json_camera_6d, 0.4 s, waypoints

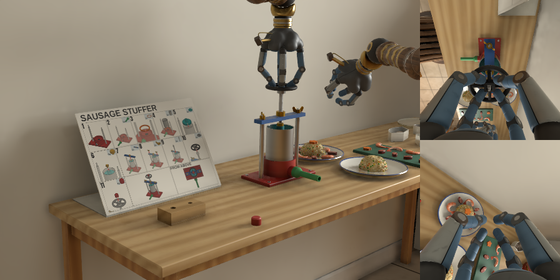R 454 -166 2146, -31 42 86, 90 -17 41, 28, tips 0 -24 179, 24 0 179, 0 24 179, -23 0 179. L 229 -181 1935, 0 97 24, -100 -2 7, 30, tips 0 24 178, 25 0 177, 0 -26 178, -24 0 177. Base. Camera 591, 0 -97 -24
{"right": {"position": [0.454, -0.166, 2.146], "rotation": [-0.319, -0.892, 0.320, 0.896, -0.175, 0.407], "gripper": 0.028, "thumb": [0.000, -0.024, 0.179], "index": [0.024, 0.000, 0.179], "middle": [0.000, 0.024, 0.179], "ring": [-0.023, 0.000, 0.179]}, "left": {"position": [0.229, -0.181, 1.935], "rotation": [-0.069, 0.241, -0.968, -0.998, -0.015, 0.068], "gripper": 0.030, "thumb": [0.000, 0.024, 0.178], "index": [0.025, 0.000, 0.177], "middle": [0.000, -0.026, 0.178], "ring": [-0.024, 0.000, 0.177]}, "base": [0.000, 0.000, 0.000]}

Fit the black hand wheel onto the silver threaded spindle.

{"right": {"position": [0.454, -0.166, 2.146], "rotation": [-0.320, -0.892, 0.319, 0.896, -0.176, 0.407], "gripper": 0.028, "thumb": [0.000, -0.023, 0.179], "index": [0.024, 0.000, 0.179], "middle": [0.000, 0.024, 0.179], "ring": [-0.023, 0.000, 0.179]}, "left": {"position": [0.229, -0.179, 1.935], "rotation": [-0.070, 0.241, -0.968, -0.998, -0.016, 0.068], "gripper": 0.027, "thumb": [0.000, 0.024, 0.177], "index": [0.025, 0.000, 0.177], "middle": [0.000, -0.026, 0.178], "ring": [-0.025, 0.000, 0.177]}, "base": [0.000, 0.000, 0.000]}
